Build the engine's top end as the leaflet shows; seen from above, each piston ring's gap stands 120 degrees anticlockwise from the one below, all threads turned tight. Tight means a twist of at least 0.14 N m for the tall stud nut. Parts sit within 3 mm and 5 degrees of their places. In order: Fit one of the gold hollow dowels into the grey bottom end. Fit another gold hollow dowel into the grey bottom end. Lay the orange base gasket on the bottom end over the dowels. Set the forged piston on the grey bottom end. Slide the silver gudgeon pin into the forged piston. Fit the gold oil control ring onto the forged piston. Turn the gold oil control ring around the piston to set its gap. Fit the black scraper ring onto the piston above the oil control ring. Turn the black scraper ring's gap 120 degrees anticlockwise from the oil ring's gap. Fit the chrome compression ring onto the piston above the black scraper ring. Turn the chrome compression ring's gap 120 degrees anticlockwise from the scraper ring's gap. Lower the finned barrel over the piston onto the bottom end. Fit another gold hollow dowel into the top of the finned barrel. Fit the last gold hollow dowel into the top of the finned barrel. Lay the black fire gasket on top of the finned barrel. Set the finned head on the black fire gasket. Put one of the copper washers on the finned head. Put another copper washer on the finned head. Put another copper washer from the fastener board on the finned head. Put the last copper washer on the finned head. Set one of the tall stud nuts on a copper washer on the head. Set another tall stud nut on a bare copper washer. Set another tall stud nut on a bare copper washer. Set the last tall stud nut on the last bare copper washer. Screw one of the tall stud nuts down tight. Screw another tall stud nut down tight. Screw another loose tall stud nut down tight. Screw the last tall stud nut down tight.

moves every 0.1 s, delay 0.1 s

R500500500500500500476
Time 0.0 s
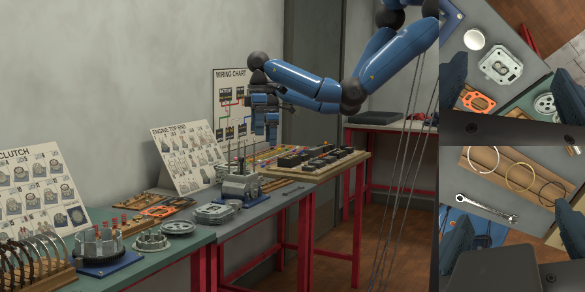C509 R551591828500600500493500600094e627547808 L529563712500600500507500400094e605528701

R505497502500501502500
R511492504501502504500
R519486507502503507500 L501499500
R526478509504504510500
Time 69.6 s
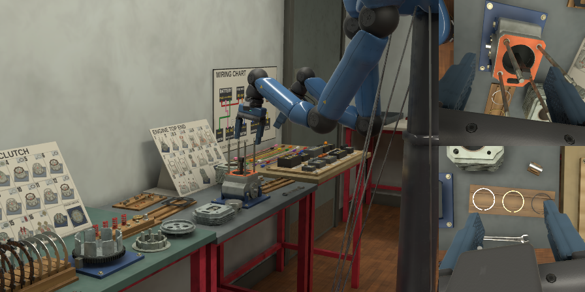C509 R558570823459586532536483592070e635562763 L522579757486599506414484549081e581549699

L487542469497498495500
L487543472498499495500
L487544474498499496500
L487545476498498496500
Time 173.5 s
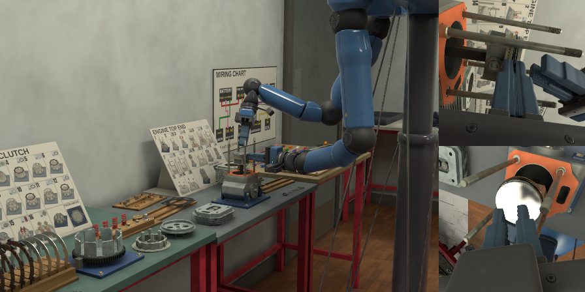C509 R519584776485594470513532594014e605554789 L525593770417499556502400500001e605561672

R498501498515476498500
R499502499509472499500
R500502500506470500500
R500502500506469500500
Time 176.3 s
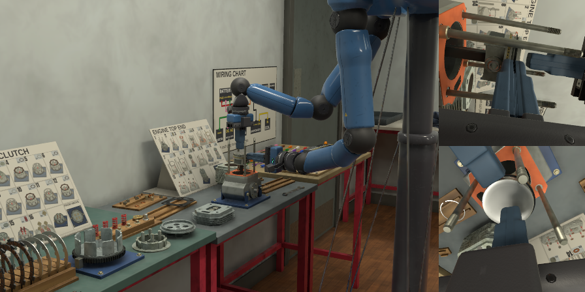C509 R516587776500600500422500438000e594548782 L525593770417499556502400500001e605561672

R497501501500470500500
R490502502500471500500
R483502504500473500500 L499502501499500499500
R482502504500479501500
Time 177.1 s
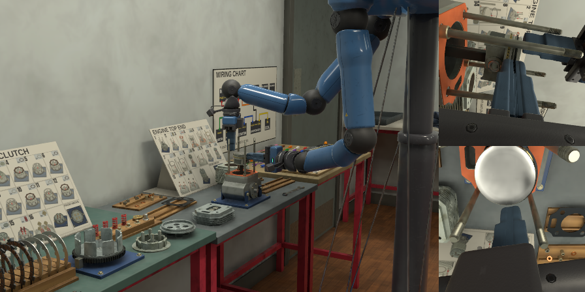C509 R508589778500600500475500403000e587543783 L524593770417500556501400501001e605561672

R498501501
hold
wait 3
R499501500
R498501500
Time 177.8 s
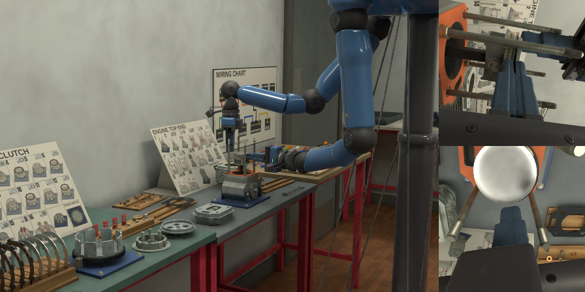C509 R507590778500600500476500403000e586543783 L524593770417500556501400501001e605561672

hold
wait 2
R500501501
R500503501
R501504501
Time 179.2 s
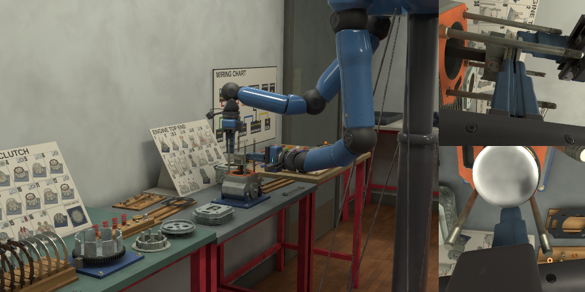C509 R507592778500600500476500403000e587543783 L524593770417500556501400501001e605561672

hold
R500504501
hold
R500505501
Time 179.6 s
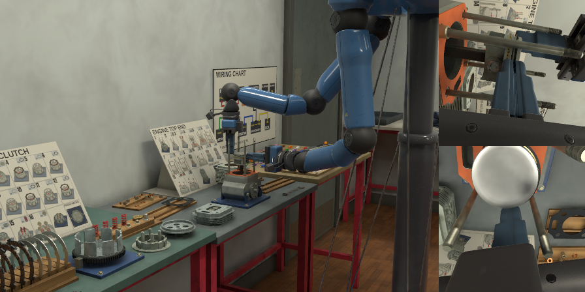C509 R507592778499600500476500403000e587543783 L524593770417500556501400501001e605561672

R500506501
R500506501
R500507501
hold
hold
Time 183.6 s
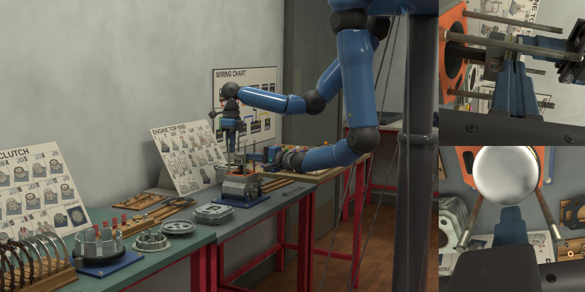C509 R508591781500600499458500409000e587543784 L524593770421501561500400501001e607561670

L500498501500497500500
R500499500 L501499501500497500500
L501500501501497500500
L501500501501497500500
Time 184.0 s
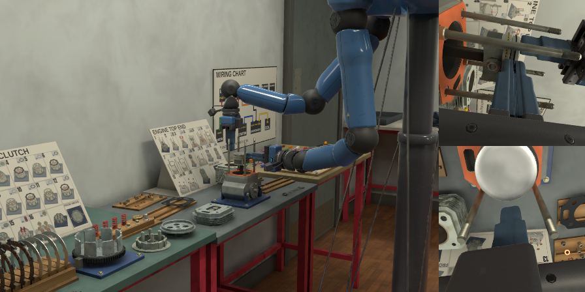C509 R508589781500600499459500409000e586543784 L524593770419501559500400501001e606561671

L501500501500497500500
L501500501500497500500
L501500501500498501500
L501500501500498501500
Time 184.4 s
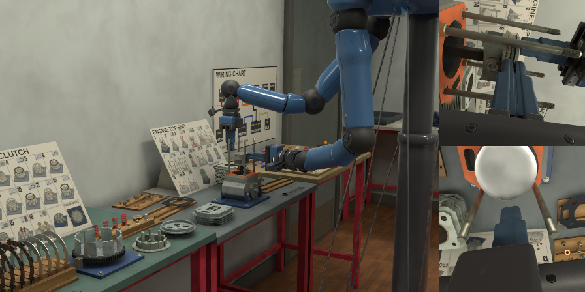C509 R508589781500600499459500409000e586543784 L525593771416500555500400500001e604561672

L501500501500497500500
L501500501500497500500
L501500501500497500500
L502500501500497500500
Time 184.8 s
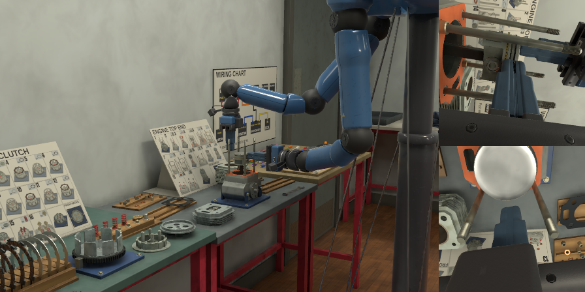C509 R508589781500600499459500409000e586543784 L525593771414500551500400501001e603561673

L502500501500497500500
L501500501500498500500
hold
hold
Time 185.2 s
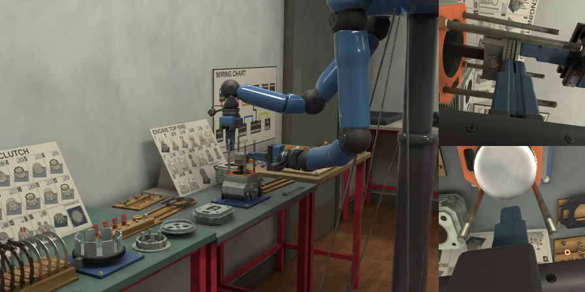C509 R507589781500600499459500409000e586543784 L525593771412500547500400501001e602562674

L501500500500500500500
hold
R501499500
hold
hold
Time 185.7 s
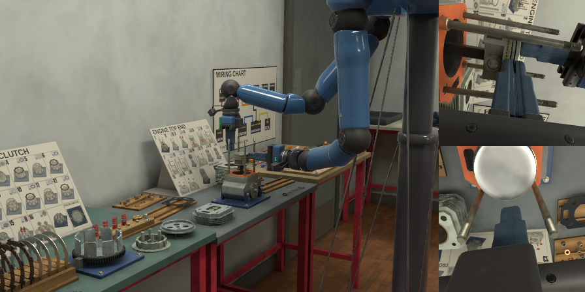C509 R508589781500600499459500409000e586543784 L525593771412500547500400500001e602562674

hold
R506499498501507501500
R513498496500515501500
R519497494499523500500
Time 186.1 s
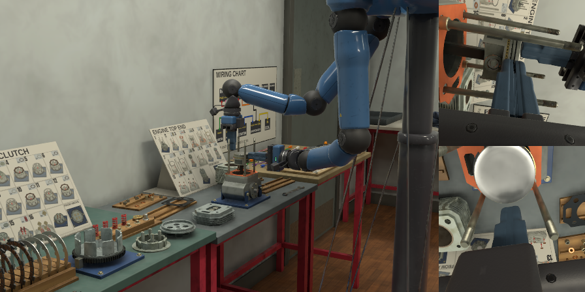C509 R509589780499600500452500412000e588544783 L525593772412500547500400500001e602562674

R523496495498529500500
R525497501495534502500
R524498506491536503513
R517499507486535502500
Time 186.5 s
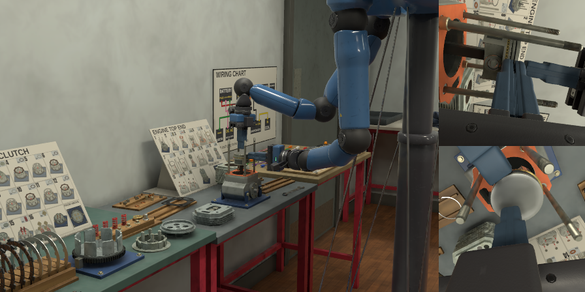C509 R520588779496600495418494443000e597550784 L525593771412500547500400500001e602562674

R511500507483534500500
R507501507481533500500
R505501507480533500500
R504500507480533500500
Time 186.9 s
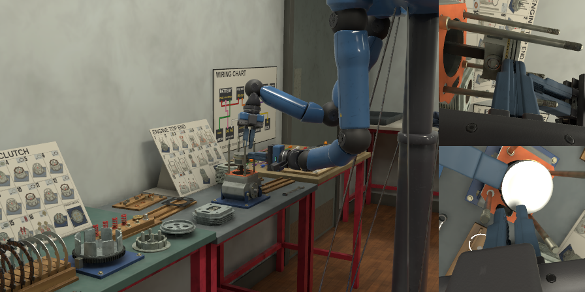C509 R524588782488596475402485488011e607555789 L525593772412500547500400501001e602562674

R504500507480532500500
R505501506478530498500
R505502504476528495500
R505502502473526493500
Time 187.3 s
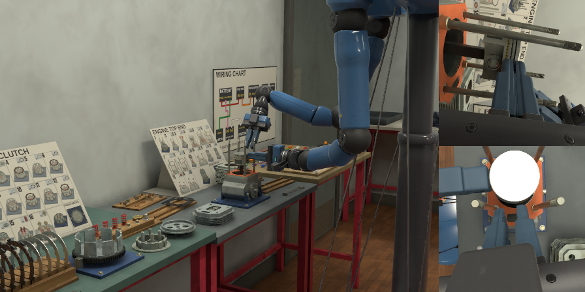C509 R526588785472585455409492540013e617559793 L525593772412500547500400501001e602562674

R505503501471524492500
R505502502471523491500
R505502502471522491500
R504502502471522492500
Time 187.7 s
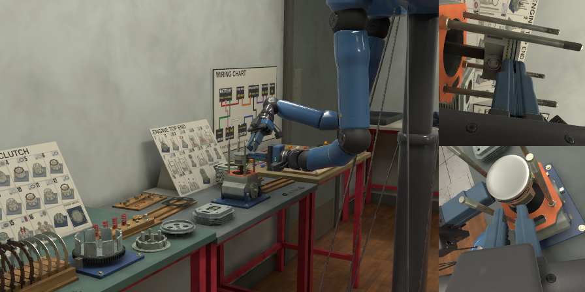C509 R528589786459562433435532569013e624561794 L525593772412500547500400501001e602562674

R504502502471523492500
R504502503470523491500
R503502504470521491500
R502503501471516491500
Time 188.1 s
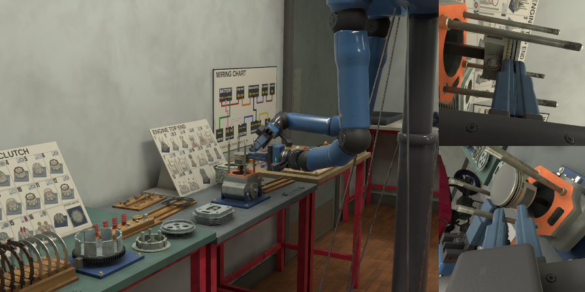C509 R530590788441537428467570563013e633562792 L525593772412500547500400501001e602562674

R500504497471511490500
R499504496470509490500
R499503496470507490500
R499503496473506491500
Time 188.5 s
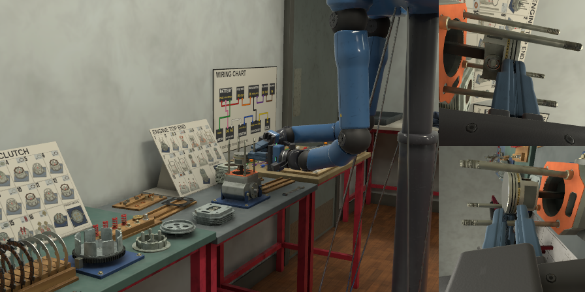C509 R530592787432513427489595528013e636562790 L525593772412500547500400501001e602562674

R498503496478505493500
R496502494487504495500
R493500491495503498500
R492500490498502500500
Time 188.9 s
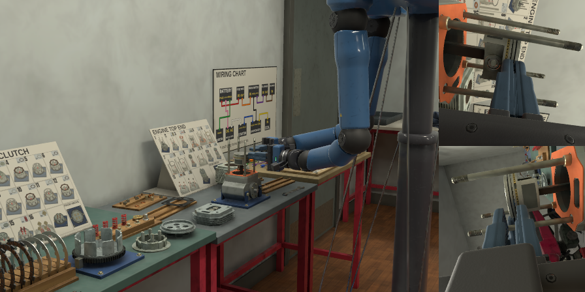C509 R528593784428500431499600501013e635562790 L525593772412500547500400501001e602562674

R493500491500502500500
R496500495
R499500498
hold
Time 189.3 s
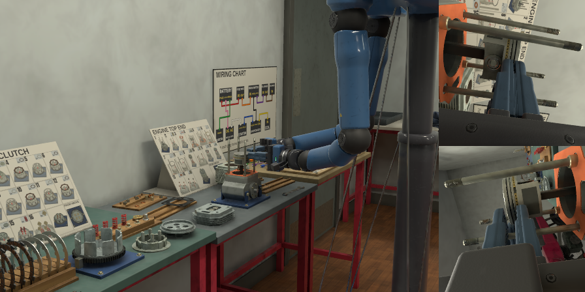C509 R525593781427500432500600500013e636563789 L525593772412500547500400500001e602562674

hold
R500499500500500500495 L500499501500499500500
L501499501500498500500
L501500501500497500500
R499500499 L501500501500497500500
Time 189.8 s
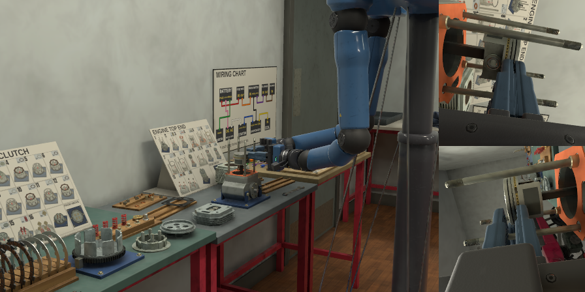C509 R525593781427500432500600500013e635563789 L525593772411500546500400501001e601562675

L501499501500498500500
R499499499 L501500501500498500500
hold
R499499499
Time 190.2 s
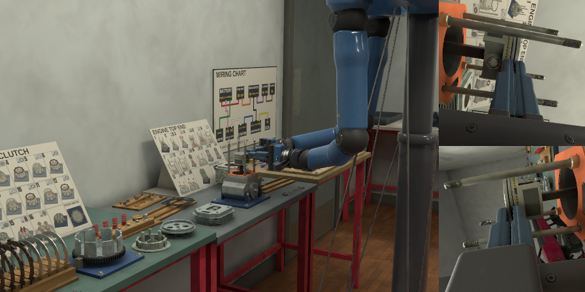C509 R525593781427500432500600500006e635562789 L526593772409500542500400500001e600562677

R498500498
hold
hold
hold
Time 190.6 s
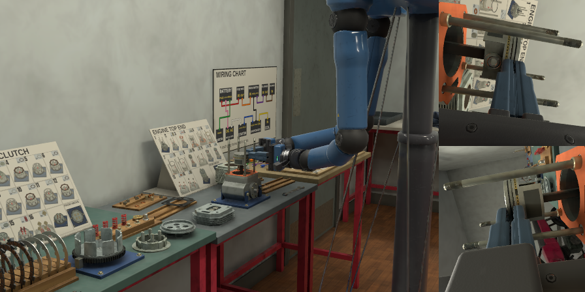C509 R524593780426500432500600500006e635562790 L526593772409500542500400501001e600562677

R500499499500500500494
hold
hold
hold
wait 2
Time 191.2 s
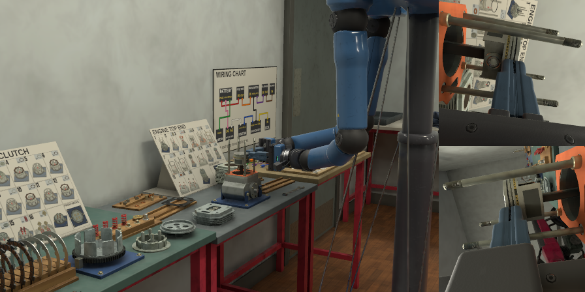C509 R524593780426500432500600501001e635562789 L526593772409500541500400500001e600562677

hold
R499499500500499500500
R499499501500498500500 L501500499
R500499502500498501500
R500499502500498501500
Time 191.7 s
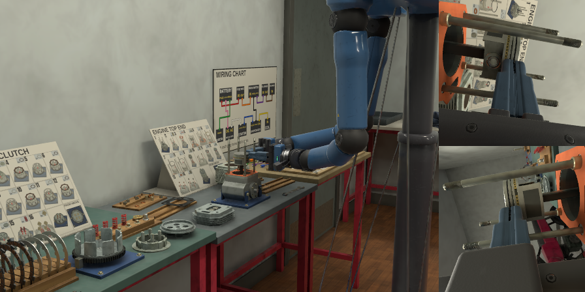C509 R524593780428500431500600501001e634562790 L526593772409500542500400500001e600562677

R500499503500498500500 L501500498
R500499503500498500500 L500500497499501500500
L500500497
R500499502500499500500
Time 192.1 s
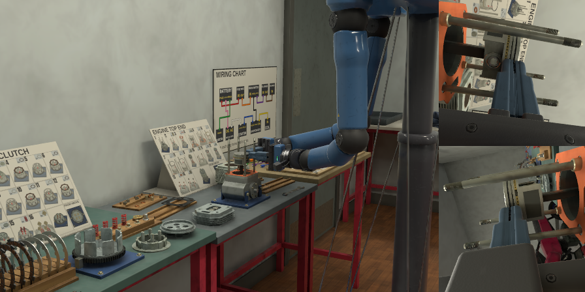C509 R524593781430500428499600501001e632562791 L526593772410500543500400501001e600562676

R499499503 L500500497500500500500
L500500497
R500500503500500501500
R500501502 L501501497
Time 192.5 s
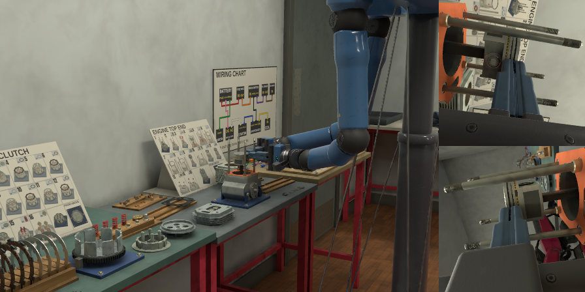C509 R524593781431500427500600501001e631562792 L526593772410500544500400501001e601562676

R500502502
R500502502 L500501497
R500503503
R500504503 L500502497
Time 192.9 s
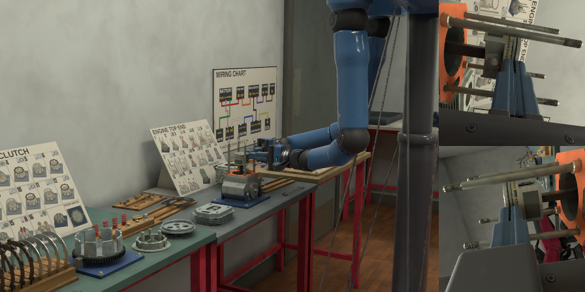C509 R524593781432499427498600501001e630562792 L526593772410500544500400501001e601562676

hold
hold
hold
R500504502
L500502498
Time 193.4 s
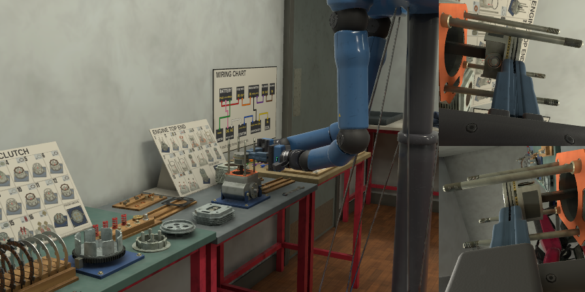C509 R524593781432499426498600500001e630562792 L526593772410500544501400501001e601562676

R500504501
hold
hold
R500504500 L500502499
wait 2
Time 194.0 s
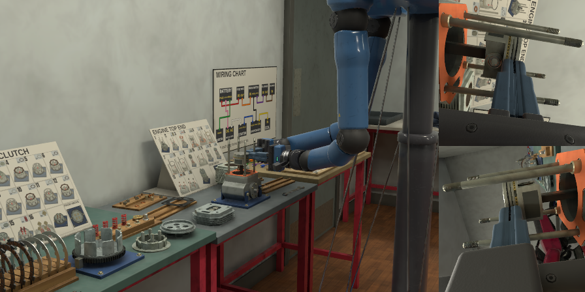C509 R524593781432498427497600500001e630562792 L526593772410500544501400501001e600562676

hold
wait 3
R499504500
hold
hold
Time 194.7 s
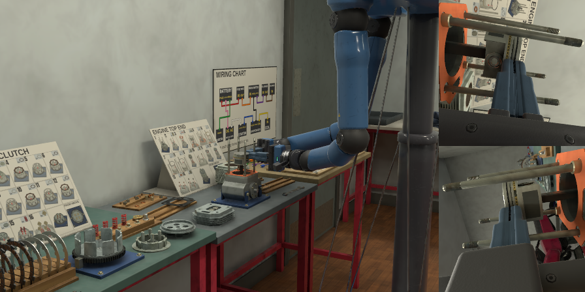C509 R524593781432498427497600500001e630562792 L526593772410500543501400501001e600562676

R499504499
hold
hold
hold
hold
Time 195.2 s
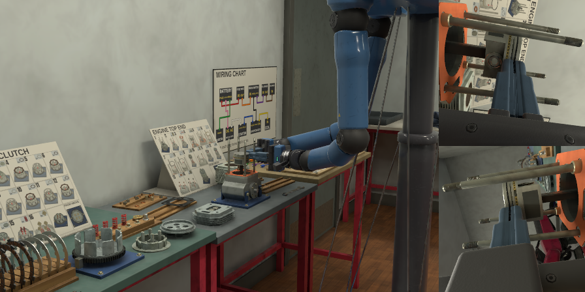C509 R524593781432498427497600500001e630562792 L526593772410500543501400501001e600562676

R499505500 L500503498500500500500
R499505501500500500500 L500503498500500501500
L500503498500500501500
R499505502500501500500 L500503497
R500506502500501500500 L500504497499500500500
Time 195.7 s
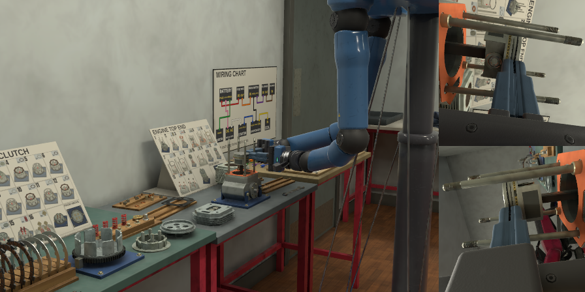C509 R524593781432497427496600500001e629562793 L526593772410498544503400501001e600562677

R500506502501501500500 L500504497499499501500
R500506503501501500500 L500504496500499501500
R500506503500501500500
L498503500500500500500
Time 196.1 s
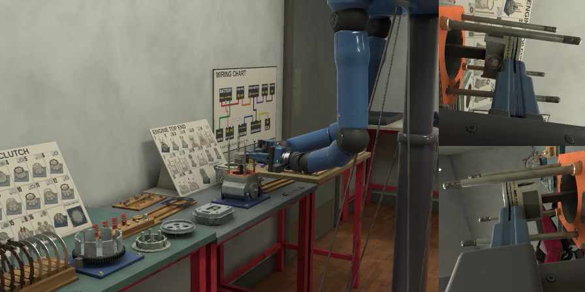C509 R524593781432495427494600499001e629561793 L526593772410496544506400502001e600562677

L498501501
hold
hold
R499500501500500500500
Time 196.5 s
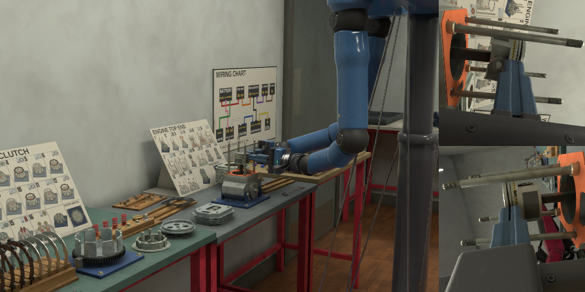C509 R524594781432494427493600498001e628561793 L526594771410496544506400502000e600562677

hold
hold
R500501501
hold
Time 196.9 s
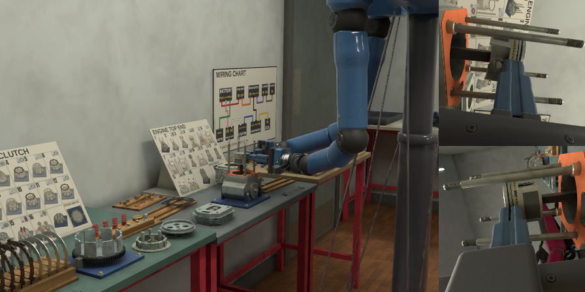C509 R524593781432493427493600497001e628561793 L526594771410496544506400502000e600562677

L501500500500500500513
R500502501499501500500 L504500498
L505500497499500498500
R500502502499500501500 L504498498497500493500
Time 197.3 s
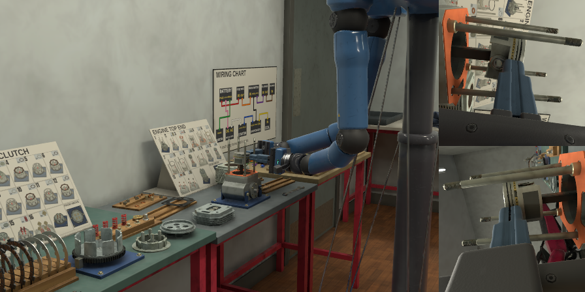C509 R524593781432492427493600496001e628561793 L527594770410496544505400502000e600562676

R499502502498500501500 L503496500494500487500
R499503502 L502494500492500482500
R499503502499501500500 L503493500491500479500
L504492501491501478500
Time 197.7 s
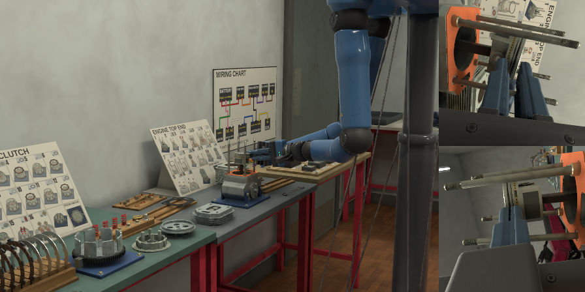C509 R524594781433490427492599493001e627561794 L528592770412520543483402511013e602561671

L504493501491501479500
L503495501493501484500
L502498501496501490500
L501500500498500495500
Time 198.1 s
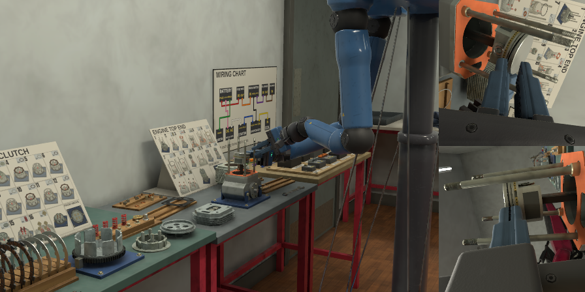C509 R524594781433489427491599493001e626561794 L530589770422547540458412522013e603561671

hold
hold
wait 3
L498501501
hold
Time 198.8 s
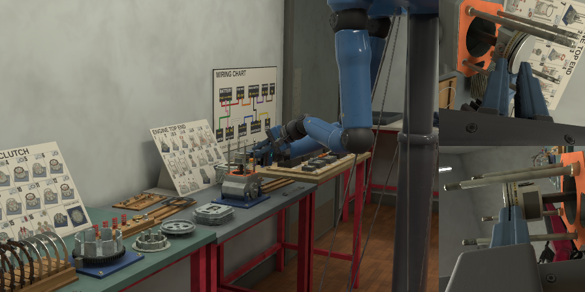C509 R524594781433489427492599493001e626561794 L530589770423550540456413523013e603561671

hold
L499502501501499506495
L498503502502498513500
L498504502504498517500
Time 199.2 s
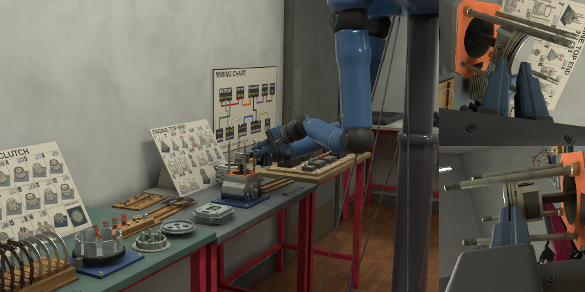C509 R524594781433489427492599493001e626561794 L530589770421547539459412522013e603561671

L498505503505498520500
L498506503505498522500
L498504503505498522500
L499503503504498518500
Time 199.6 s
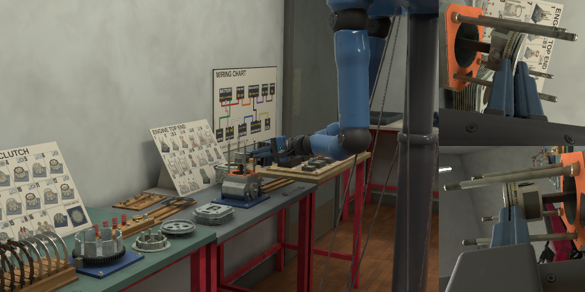C509 R524594781433489427492599493001e626561794 L529592771410519539486402515006e600561673

L498502503503498514500
L496501503502499508500
L493500504501500503500
L493500503500500501500
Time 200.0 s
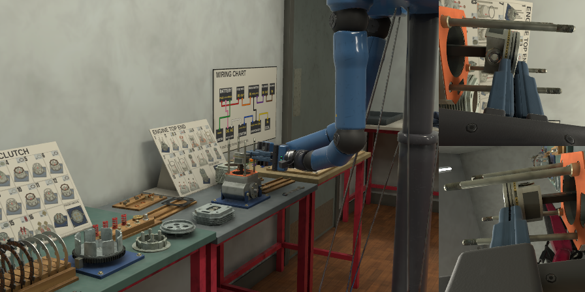C509 R524594782433489427492599493001e626561794 L528593772407497537507401511006e599562679

L494500502
L496500502
L497500502
hold
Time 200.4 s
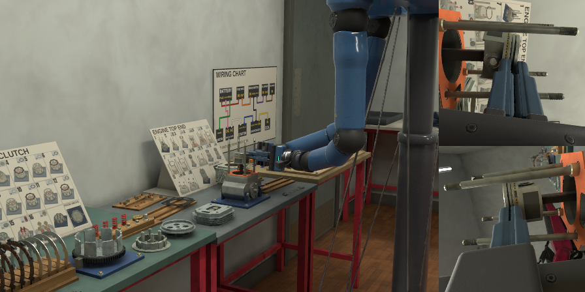C509 R524594782433489427492599493001e626561794 L526593773407496537508401510006e599563681

hold
L498501501
L498502501500500500494
hold
hold
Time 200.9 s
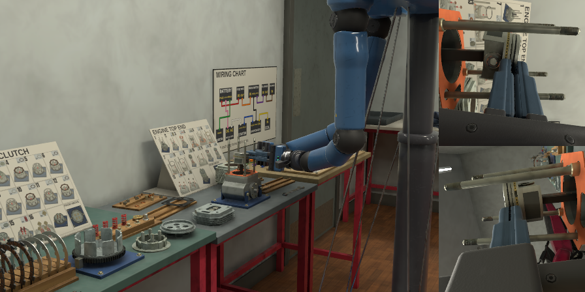C509 R524594782432489427492599493001e626561794 L526593773407496537509401510005e599563681

hold
hold
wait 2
L498502500
L499503500
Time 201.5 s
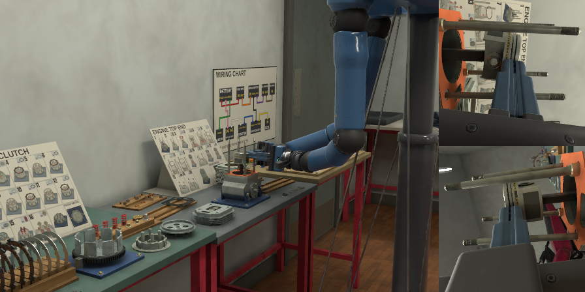C509 R524594782432489427492599493001e626561794 L526593773407496537509401510001e599563681

hold
hold
R499500501500500500500
hold
hold
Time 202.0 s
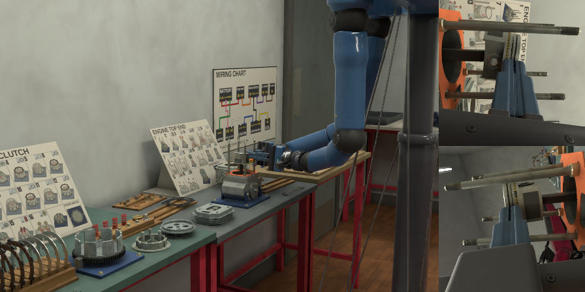C509 R524594782433489427492599493001e626561794 L526593773407495537509401510001e598563681

hold
R499500500500500500500
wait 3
R500500501500500500510
R500500501500500500506
R500501501
R500502501
R500504501501501500500
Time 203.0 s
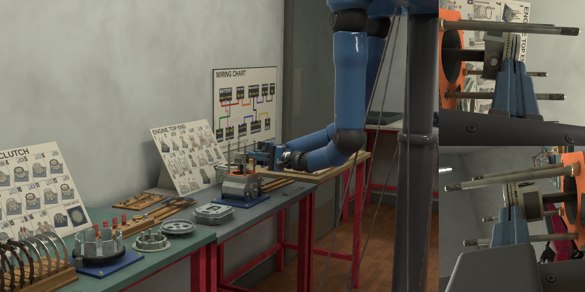C509 R524594782433489427492599492001e626561794 L526593773407495537509401510001e598563681

R499503500
R499502499
R498502498
R498502498
